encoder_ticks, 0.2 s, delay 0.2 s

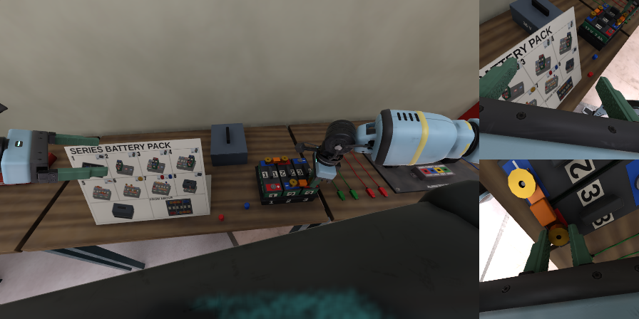R joints 111 68 -118 118 -98 70 -13, 381 -348 126, 0 0 -100, 90 -44 1, 26. L joints 48 68 -19 118 -74 64 -29, 446 259 335, 36 -74 -57, -90 -43 -1, 110. Torso joints 493. Base. Camera 122 -17 614, 64 -14 -75, -22 -98 0
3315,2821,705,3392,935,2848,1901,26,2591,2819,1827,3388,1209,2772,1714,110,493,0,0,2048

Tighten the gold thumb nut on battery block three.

3322,2822,699,3396,933,2842,1962,41,2592,2820,1828,3390,1209,2772,1715,110,492,0,0,2048
